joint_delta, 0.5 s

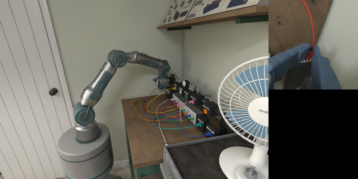R joints -17 34 78 35 61 0, 635 314 121, 2 53 -85, -2 85 53, 11. Torso joints 59. Base. Camera 268 -860 568, 11 93 -35, 99 -14 -7

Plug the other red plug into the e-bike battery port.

R488587462519448475498 B500500500
